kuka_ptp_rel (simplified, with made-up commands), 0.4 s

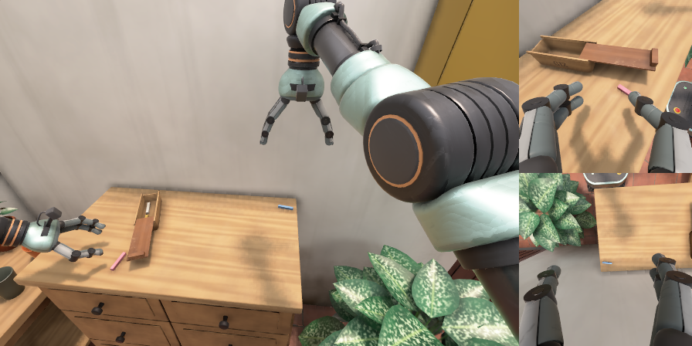R joints 113 -19 3 8 -115 -69, 622 -27 357, 0 0 -100, 0 100 0, 126, tips 0 -75 146, 12 74 147, -12 74 147. L joints 3 71 75 119 -70 7, 518 505 69, 48 -60 -64, -83 -55 -10, 66, tips 0 42 145, 12 -40 147, -12 -40 147. Torso joints 594. Camera 142 11 575, 83 8 -55, 10 -100 0

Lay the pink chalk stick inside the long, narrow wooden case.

R: PTP_REL {A1 0.09, A2 0.02, A3 -0.17, A4 0.02, A5 0.09, A6 -0.03}
L: PTP_REL {A1 -0.07, A2 -1.27, A3 -4.38, A4 4.28, A5 -3.41, A6 -9.04}
